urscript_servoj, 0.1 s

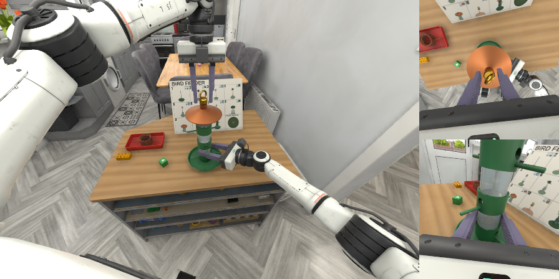R joints 52 8 -70 55 130 -30 -86, 587 167 793, 26 93 -26, 96 -27 0, 55. L joints 111 16 -95 47 -76 105 -128, 588 168 1043, 0 0 -100, 33 -94 0, 41. Torso joints 288. Head 16 42. Camera 150 23 1264, 72 20 -67, 27 -96 0
servoj([0.9098, 0.1367, -1.2137, 0.9599, 2.2776, -0.5227, -1.4959]) # right
rq_move(146) # right
servoj([1.9395, 0.2727, -1.6514, 0.8157, -1.3210, 1.8297, -2.2390]) # left
rq_move(174) # left
set_torso([0.288])
set_head([0.2724, 0.7326])

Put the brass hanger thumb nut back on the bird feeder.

servoj([0.9121, 0.1354, -1.2168, 0.9567, 2.2768, -0.5234, -1.4911]) # right
rq_move(167) # right
servoj([1.9454, 0.2734, -1.6671, 0.8176, -1.3076, 1.8224, -1.7945]) # left
